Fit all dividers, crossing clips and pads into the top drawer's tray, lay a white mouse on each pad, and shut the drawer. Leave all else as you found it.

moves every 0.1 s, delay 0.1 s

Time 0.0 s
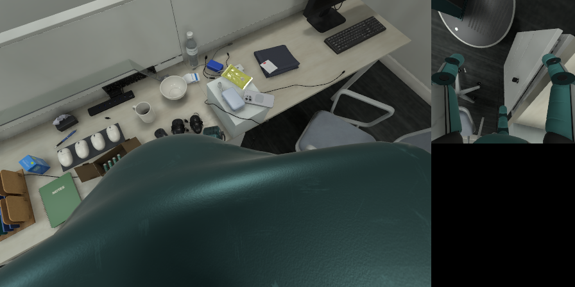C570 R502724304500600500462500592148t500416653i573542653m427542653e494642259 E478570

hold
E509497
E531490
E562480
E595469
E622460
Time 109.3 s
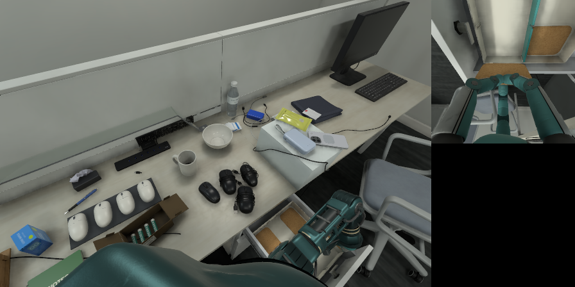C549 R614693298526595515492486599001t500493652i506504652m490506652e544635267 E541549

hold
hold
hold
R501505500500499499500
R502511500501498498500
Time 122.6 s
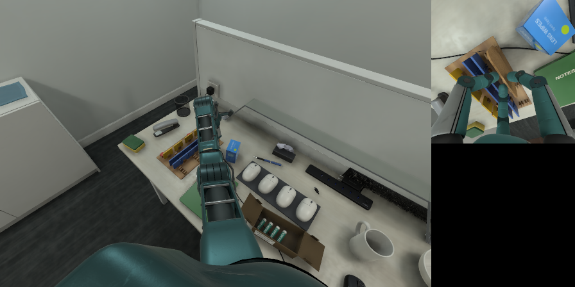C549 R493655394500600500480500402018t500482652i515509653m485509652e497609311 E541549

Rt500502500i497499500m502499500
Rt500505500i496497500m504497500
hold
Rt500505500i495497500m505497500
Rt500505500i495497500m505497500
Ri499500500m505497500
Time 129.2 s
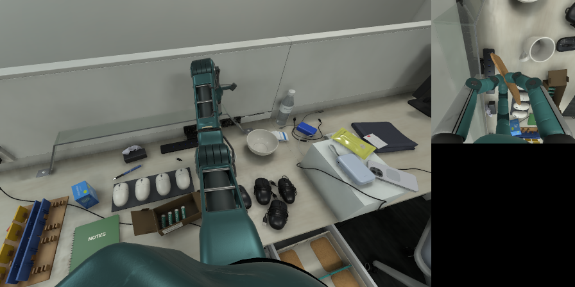C549 R493624393500600500480500402001t500493652i511506653m494503652e497596318 E541549

B500500442
B500500447
B500500454
B500500461
R499500500 B500500469
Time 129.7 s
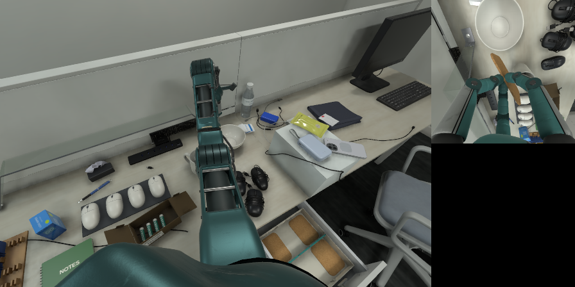C549 R493624393500600500480500402001t500493652i511506653m494503652e495596318 E541549

B500500476
B500500484
R498499500 B500500492
hold
hold
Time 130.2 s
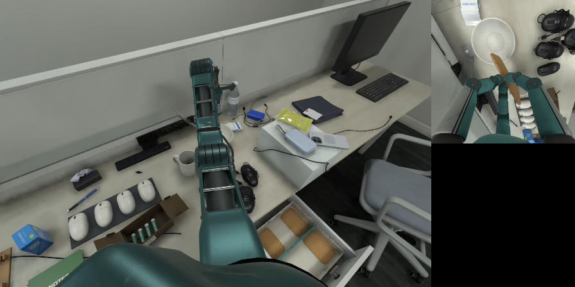C549 R492624394500600500480500402001t500493652i511506653m494503652e496596318 E541549

hold
hold
R512498493498502503500
R526495485497503506500
R542494475495505510500
R551493466495506513500
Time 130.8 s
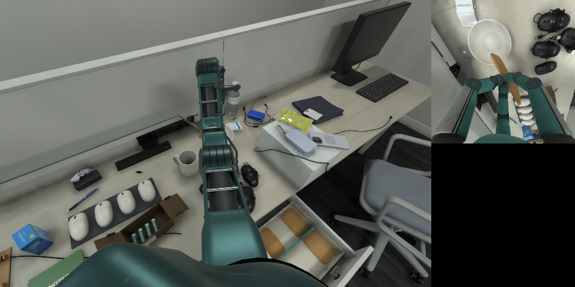C549 R499622389494600498477496403001t500493652i511506653m494503652e505600317 E541549

R555494461496507514500
R555496459498507514500
R553499457501509514500
R552502456504510513500
R551503454506511511500
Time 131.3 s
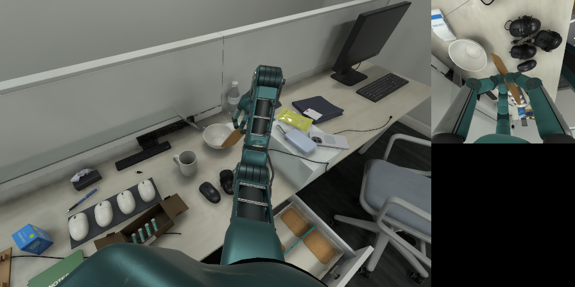C549 R527620368469595499465488407001t500493652i511506653m494503652e529612306 E541549

R550503452508513509500
R549502451509515505500
R546502450509516502500
R543503450508517499500
R542505449507518497500
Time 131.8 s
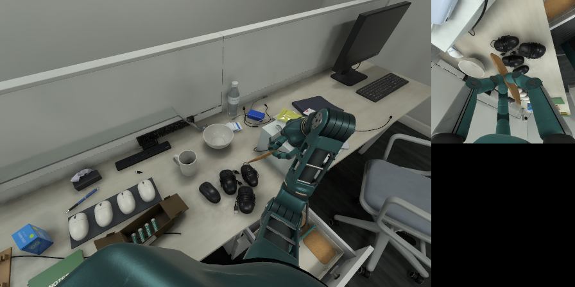C549 R551621345462590522445497417001t500493652i511506653m494503652e542624289 E541549

R543508449504520496500
R543512451500522495500
R542519454494523496500
R539527458489523499500
R533537463484524502500
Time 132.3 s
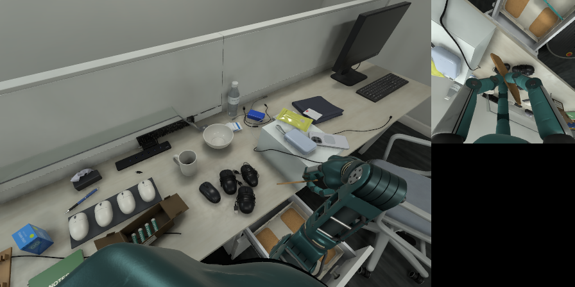C549 R576628317482591536416504447001t500493652i511506653m494503652e546634267 E541549

R526545466480524505500
R515550466478524506500
R504552464477524506500
R495550460478525504500
R489547456479526502500
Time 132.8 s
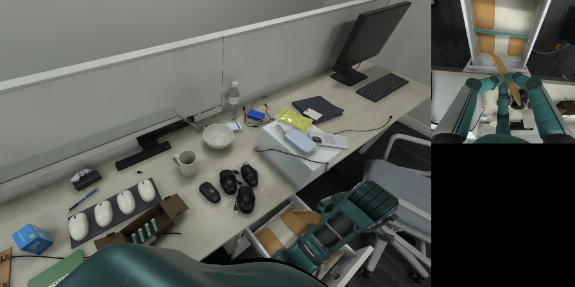C549 R585653297482598509402483490001t500493652i511506653m494503652e538640262 E541549

R485543454479526499500
R484539455480525497500
R486530464484519497500
R490520475488513497500
R495510487
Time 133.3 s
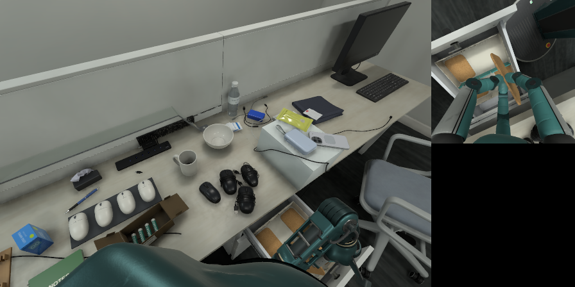C549 R578672276483598486407488534001t500493652i511506653m494503652e526646254 E541549

hold
R500500499499500500500
R500500500
hold
R500502501500500501500
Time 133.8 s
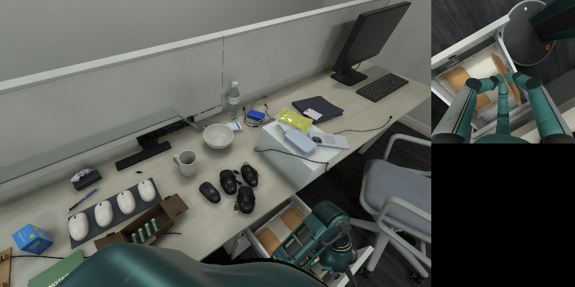C549 R577674272483597481409492540001t500493652i511506653m494503652e524646253 E541549

R500513501500502503500
R501527500499504505500
R502537499498504506500
R501540499499504506500
R500531500500503504500
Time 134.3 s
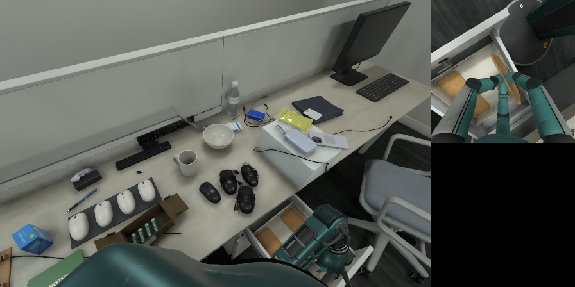C549 R577685272476595480411487544001t500493652i511506653m494503652e525646253 E541549

R500518500
R500507500
hold
hold
hold
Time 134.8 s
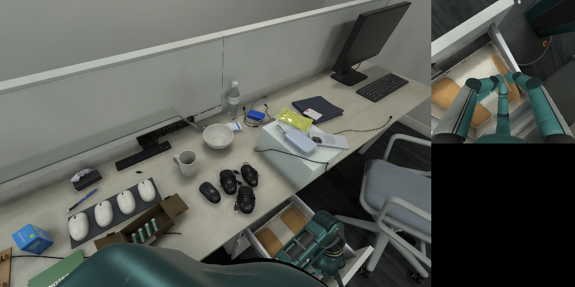C549 R577694272472594481413483546001t500493652i511506653m494503652e525646253 E541549

hold
R500501500497499498500
R499502501493498495500
R498503502489497492500
R498504502487496490500
R499505502486495489500
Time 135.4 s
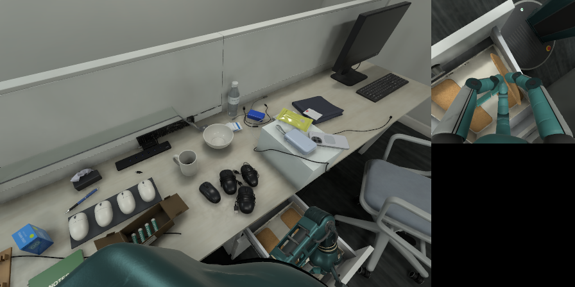C549 R577695272479594471411494545001t500493652i511506653m494503652e523646254 E541549

R499505501485495490500
R499504501488496492500
R499502501492497494500
R500501501496498496500
hold
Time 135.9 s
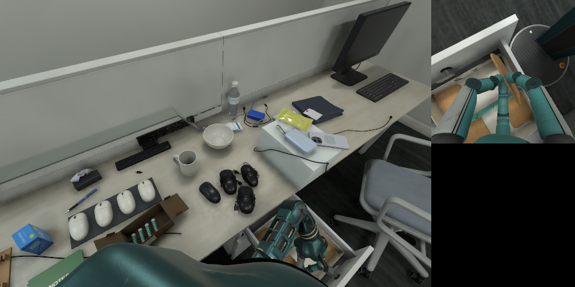C549 R577696272498586450409518536001t500493652i511506653m494503652e521646256 E541549

hold
hold
hold
R498507499
R497515498500501501500
R496520497
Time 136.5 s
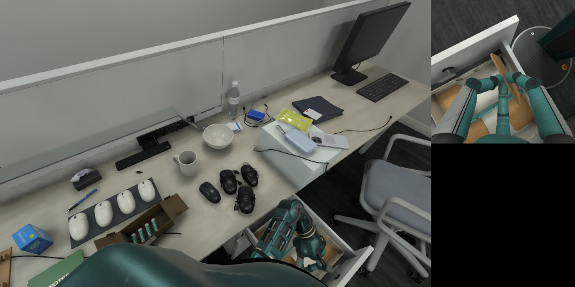C549 R577698272499586449409520535001t500493652i511506653m494503652e520646256 E541549

R496521497
R496517498
R498511499501500500500m512493492
R499505499502500500500t500501498i492495494m505497496
R499502498503501501500t500488500i505503498m491505499
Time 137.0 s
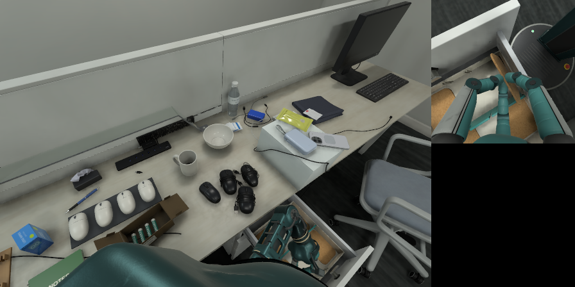C549 R575707271498586449409519536001t500493652i511506653m494503652e520647256 E541549

R500500498503501502500t500482501i514508499m481511501
R500500499503501502500t500479502i515509500m479512502
R500500499503501502500t500487501
R499499499504500501500i505503500m494504500
R499499499504500501500t500499500i501501500
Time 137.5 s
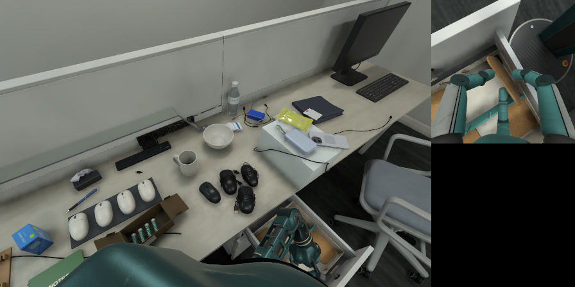C549 R574708270494589455409514539042t500471653i525515652m474515653e519647253 E541549

R500500498504501502500
R502501499507502504500
R504502501510502505500
R506503502514503507500
R508504503517503508500
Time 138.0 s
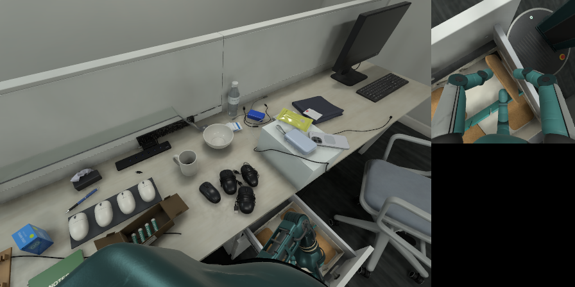C549 R575708271487594467409502542043t500470653i526515652m474515652e519647251 E541549

R510506505514503507500
R511508507509502504500
R512511507505501500500
R511514507502500498500
R509515507502500496500
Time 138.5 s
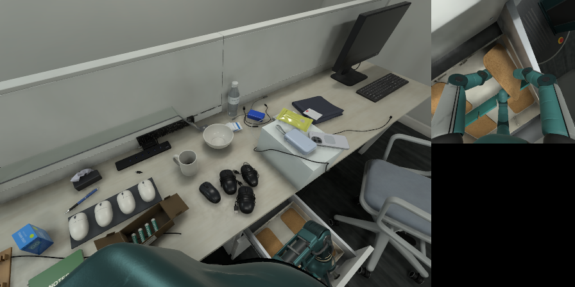C549 R580712274478597486412487545043t500470653i526515652m474515652e523647251 E541549

R508516506503500496500
R507517505502500497500
R507516505501500498500
R508513506
R509508506
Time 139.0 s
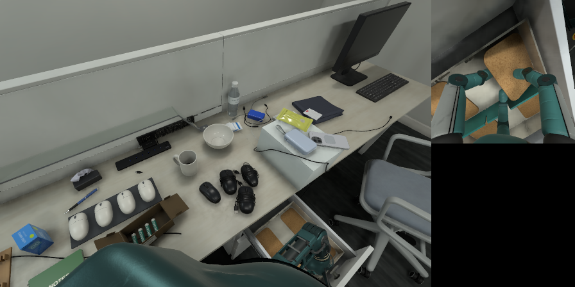C549 R585722277483598489411490544043t500470653i526515652m474515652e528645255 E541549

R509499505
R507491504
R505480503
R502470502t500503499i498499500m502499500
R500459500t500509499i493496500m507496500
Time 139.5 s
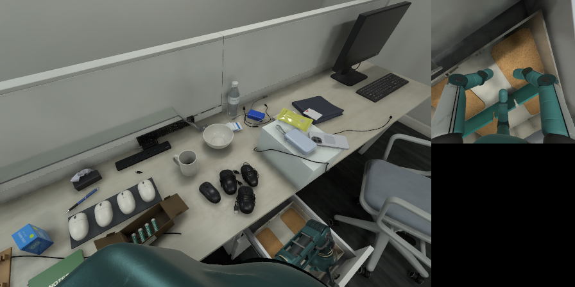C549 R589717280484598489411490544043t500470653i526515652m474515652e530644256 E541549

R500453500t500511500i490494500m510494500
R499458500t500501500i499499500m501499500
R499468500t500504499i494496498m506497498
R499482500t500503500i497498500m503498500
Rt500503499i496498499m504498499
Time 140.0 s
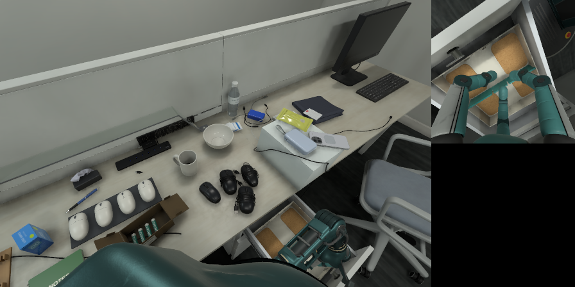C549 R589696280484598489411490544025t500479652i518510652m482511651e529645255 E541549

Rt500505498i493496497m507496497
R500500500t500499501i501500501m499501501
Rt500502500i497498499m503498499
Rt500498501i502501502m498501502 B494500499
Rt500501500i498499500m501499500 B484500499
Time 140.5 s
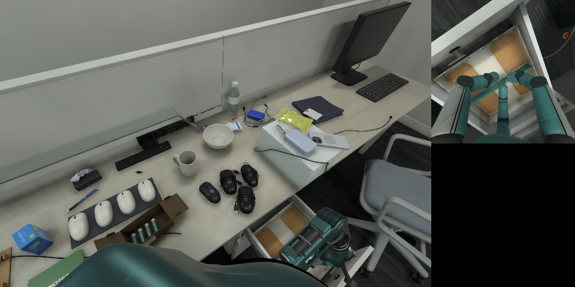C549 R588696280484598489411490544018t500482652i514508651m485509651e529645255 E541549

Rt500505498i494497497m506497497 B473500500
Rt500501500i499500500m501500500 B463500500
Rt500499501i503502501m498501501 B453500500
Rt500497502m496502503 B446500500
B440500500
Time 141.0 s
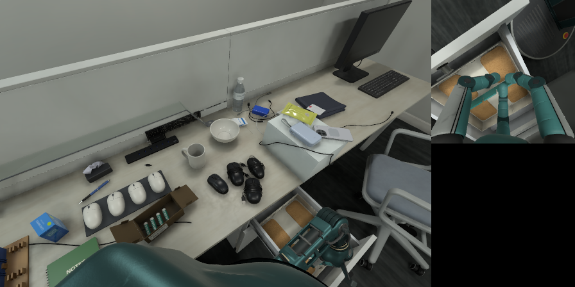C549 R588696280483598489411490544015t500483652i513508651m486508651e527645253 E541549

B436500500
B434500500
B434500500
Ri500500501 B435500500
B439500500
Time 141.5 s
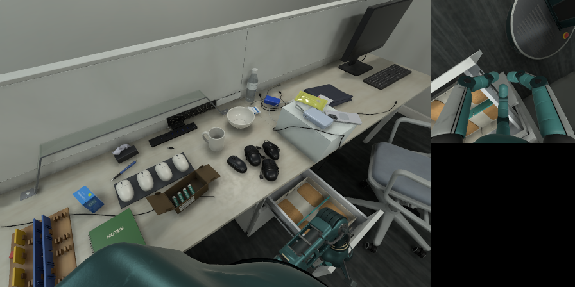C549 R588696280484598489411490544019t500482653i515509652m485509653e529645256 E541549

B445500500
B453500500
B461500500
B471500500
B483500500
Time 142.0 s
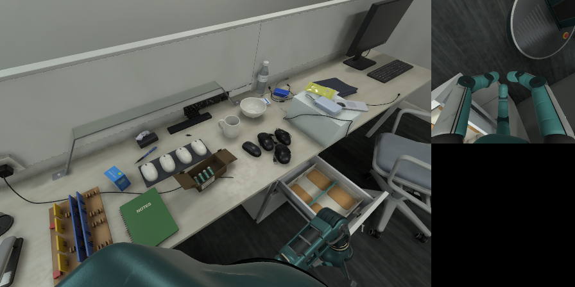C549 R589696280484598489411490544019t500482653i515509653m485509653e529645256 E541549

B494500500
hold
hold
hold
hold
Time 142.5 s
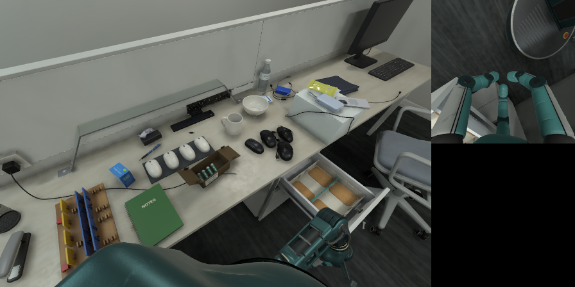C549 R588696280483598489411490544019t500482653i515509653m485509653e529645255 E541549

hold
hold
R499499502500499500500
R491493508502496502500
R481486516504491504500
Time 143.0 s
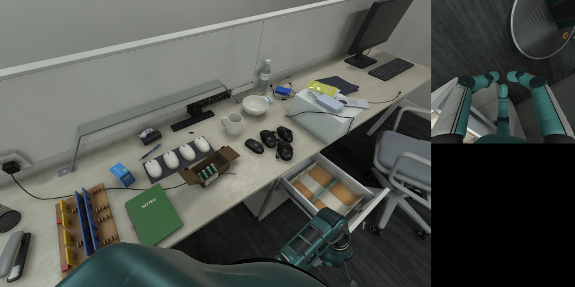C549 R588696280484598489411490544019t500482653i515509653m485509653e529645255 E541549

R469476525507485505500
R460469531510481506500
R456464532512479506500
R455463530514478506500
R455461529516478504500
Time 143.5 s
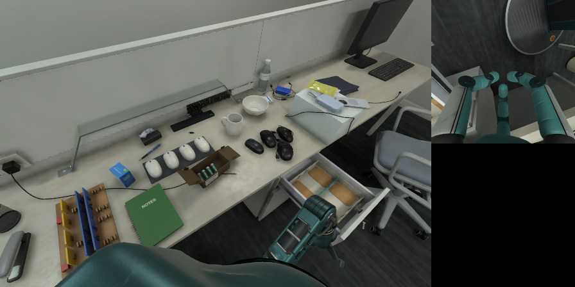C549 R571682294477597498404478515019t500482653i515509653m485509653e523646255 E541549

R456460528517479503500
R456459528518480502500
R455460528519480501500
R454462527518480501500
R452464526516480502500
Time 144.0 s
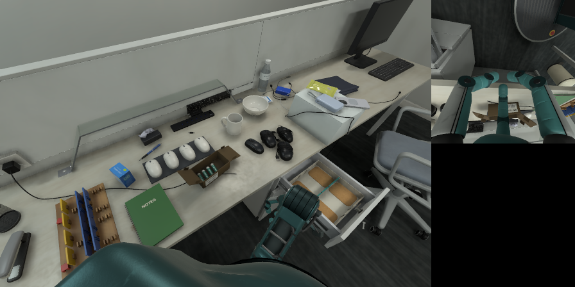C549 R544659311471594520409479465019t500482653i515509653m485509653e517647255 E541549

R449467525515480502500
R446471525513479503500
R442477524510478504500
R440482522507478504500
R438487519504478504500
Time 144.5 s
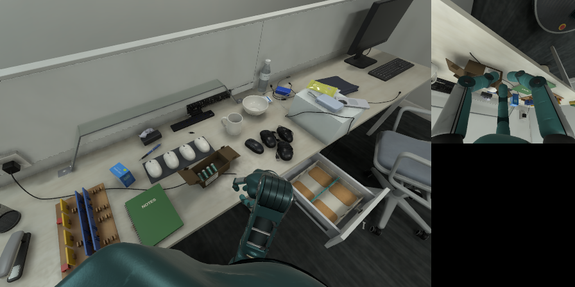C549 R518644323460588527427487432019t500482653i515509653m485509653e515646261 E541549

R436492516501478504500
R435496513498478504500
R434499510496479503500
R433502507494480501500
R433503505493481500500
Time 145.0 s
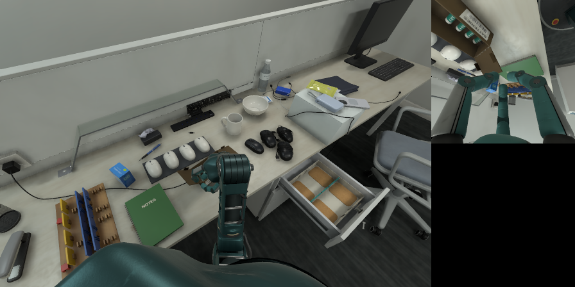C549 R483640330448585507461484409019t500482653i515509653m485509653e506643272 E541549

R432504502493482498500
R432503500493483496500
R432502497493485494500
R432500494495487492500
R432499490497488490500
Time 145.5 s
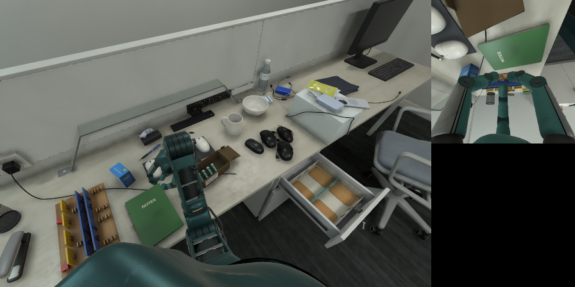C549 R444642328458588477493471404019t500482653i515509653m485509653e484633284 E541549

R432497487499489488500
R434496484502491487500
R434496480505493487500
R436498476508495488500
R437500474511496489500
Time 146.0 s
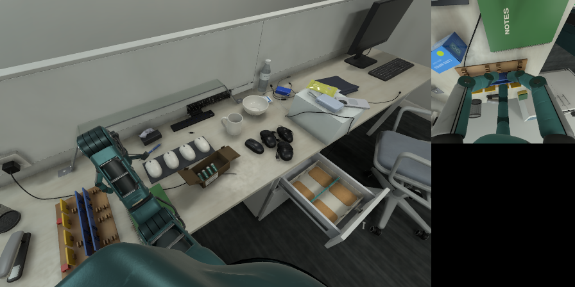C549 R412641321482594472503472404019t500482653i515509653m485509653e461621283 E541549

R440503472514498490500
R444507472517498492500
R458513478515498496500
R474517485510498498500
R489517494505499500500
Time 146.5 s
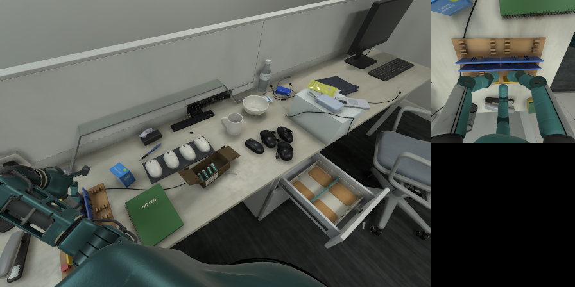C549 R382645308500600496505496400019t500482653i515509653m485509653e441609268 E541549

R497513499
R500508501
hold
hold
hold
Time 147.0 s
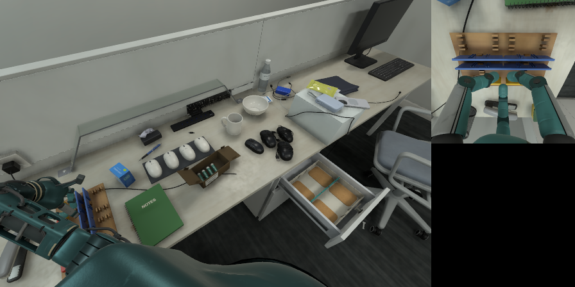C549 R379650306500600500506500400019t500482653i515509653m485509653e440610265 E541549

hold
hold
R501500500
hold
hold
R500509500
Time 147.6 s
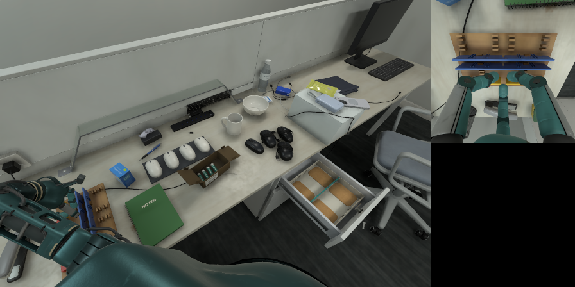C549 R379650306500600500506500400019t500482653i515509653m485509653e440610265 E541549

R500520499
R499528498500501499500
R499530498
R500525499
R501519500
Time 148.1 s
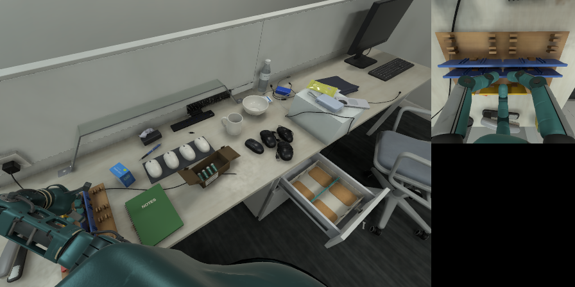C549 R379662306501600500505500400019t500482653i515509653m485509653e441612265 E541549

R500512500
R500508500
hold
hold
Rt500503500i497498500m503498500
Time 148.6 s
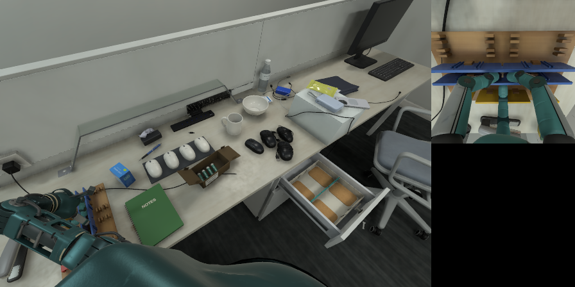C549 R379667306501600500505500400018t500482653i515509653m485509653e441613264 E541549

Rt500505500i495497500m505497500
Rt500505500
Rt500505500i495497500m505497500
Rt500506499i495497499m501499499
Rt500501500i494497499
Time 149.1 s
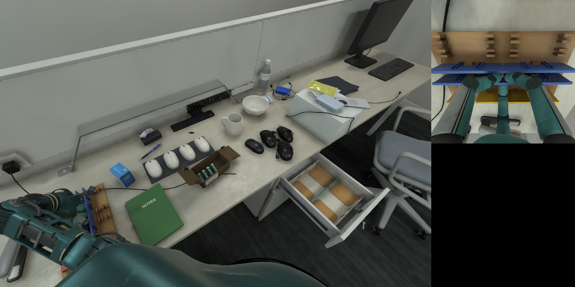C549 R379667306501600500505500400009t500488653i510506653m488507654e441613264 E541549

Ri494496499
Rt500504498i495497497m510494496
Rt500509496i490494493m514492493
R500500500t500512494i486492490m518490490
Rt500510495
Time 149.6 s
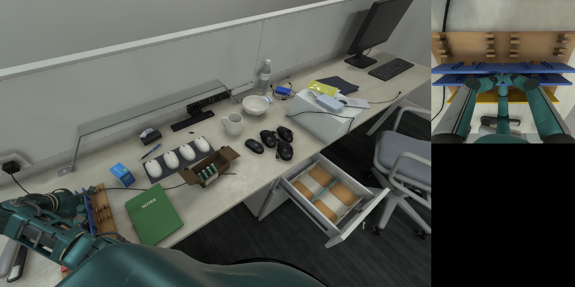C549 R379667306501600500505500400003t500492652i507504652m488507653e441613264 E541549

R500497500t500508495m517490490
R500492500i488493492
R500488500t500508495
R500484500
R500476500
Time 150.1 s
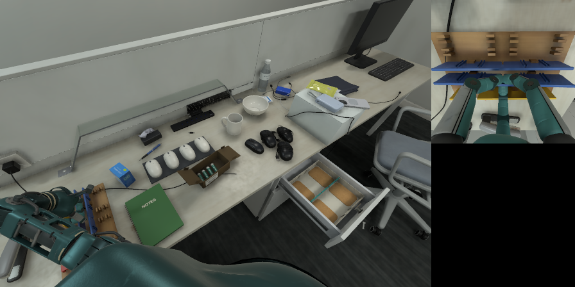C549 R379664306501600500505500400002t500492651i506504652m489506653e441613264 E541549

R500470500
R500471500
R501477500
R501486500
hold
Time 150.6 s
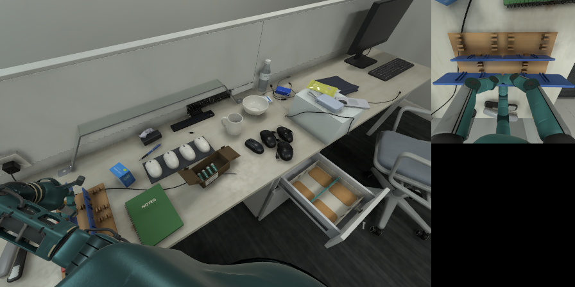C549 R379650306500600500505500400002t500492651i506504652m489506653e439610265 E541549

hold
hold
hold
R508493508503503497500
R519486518505508492500
R531479528508514487500
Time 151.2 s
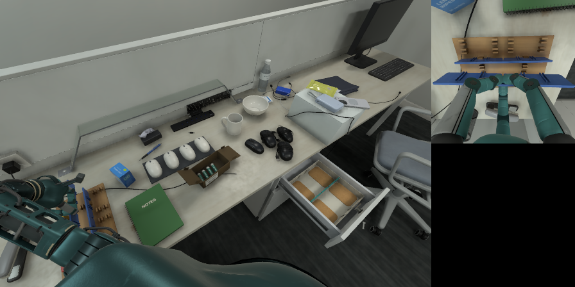C549 R382648308504600503502503400002t500492651i506504652m489506653e439609265 E541549

R541475533509517484500
R548475535508520482500
R551479535507521482500
R553485535505521483500
R556491534503521483500
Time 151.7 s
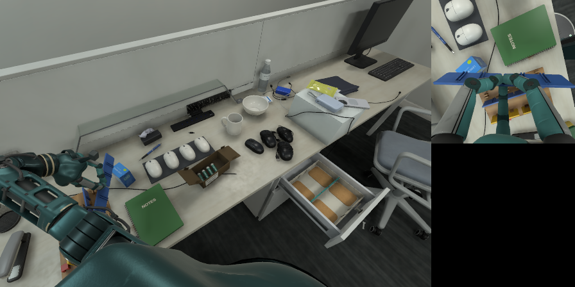C549 R406636326535593509472520406002t500492651i506503652m489506653e438601273 E541549

R558496533501520484500
R559500531500519486500
R560503529499518489500
R560505527499517490500
R561506526498516492500
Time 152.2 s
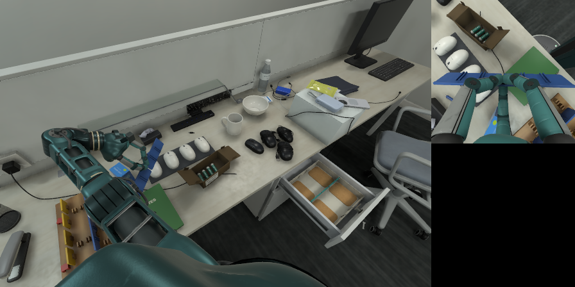C549 R438635343558581492446531421002t500492651i506503652m489506653e445595289 E541549

R562506524498516494500
R563505522498516495500
R564504520499516496500
R564502518499515498500
R565500516499515500500
